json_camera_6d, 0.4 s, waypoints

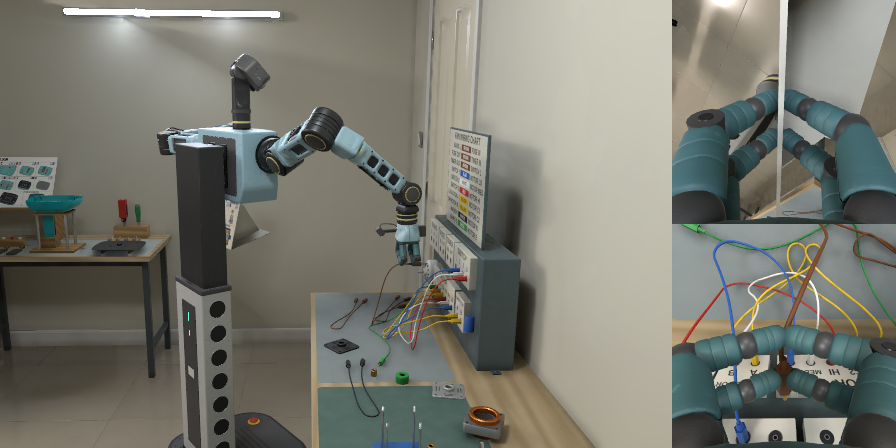R 209 127 1744, 4 98 22, -5 -21 98, 0, tips 19 -5 109, 19 7 110, -19 9 108, -19 -10 108. L -473 -188 2568, -21 98 5, 77 13 62, 0, tips 19 4 129, 19 -9 129, -19 -9 130, -19 3 129. Base. Camera 713, 1 -98 -21
{"right": {"position": [0.209, 0.127, 1.744], "rotation": [-0.998, 0.050, -0.040, -0.050, -0.215, 0.975], "gripper": 0.000, "thumb": [0.019, -0.005, 0.109], "index": [0.019, 0.007, 0.110], "middle": [-0.019, 0.009, 0.108], "ring": [-0.019, -0.010, 0.108]}, "left": {"position": [-0.473, -0.188, 2.568], "rotation": [-0.600, -0.167, 0.783, 0.773, 0.132, 0.620], "gripper": 0.000, "thumb": [0.019, 0.004, 0.129], "index": [0.019, -0.009, 0.129], "middle": [-0.019, -0.009, 0.130], "ring": [-0.019, 0.003, 0.129]}, "base": [0.000, 0.000, 0.000]}

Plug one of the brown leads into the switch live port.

{"right": {"position": [0.284, 0.135, 1.741], "rotation": [-0.998, 0.050, -0.039, -0.048, -0.207, 0.977], "gripper": 0.000, "thumb": [0.019, 0.001, 0.104], "index": [0.019, -0.004, 0.102], "middle": [-0.019, 0.002, 0.103], "ring": [-0.019, -0.001, 0.103]}, "left": {"position": [-0.470, -0.189, 2.567], "rotation": [-0.599, -0.170, 0.782, 0.772, 0.134, 0.621], "gripper": 0.000, "thumb": [0.018, -0.014, 0.119], "index": [0.019, 0.024, 0.104], "middle": [-0.018, 0.029, 0.098], "ring": [-0.018, -0.031, 0.102]}, "base": [0.000, 0.000, 0.000]}
